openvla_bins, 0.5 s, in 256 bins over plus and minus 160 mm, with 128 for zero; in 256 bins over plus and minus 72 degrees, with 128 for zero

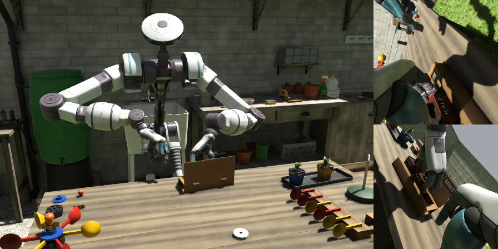R -140 180 1497, 6 99 -11, 79 -11 -61, 38, tips 21 18 153, 22 98 154, 8 54 93. L 90 218 1436, 27 92 -28, 94 -19 28, 51, tips 21 -21 153, 30 -92 155, 6 -92 154. Base. Camera 1502, -1 -96 -28

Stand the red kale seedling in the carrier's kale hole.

128 128 128 128 128 128 80 128 128 128 128 128 128 128 128 128 128 128 128 128 128 128 120 128 135 128 128 122 128 128 124 129 128 128 128
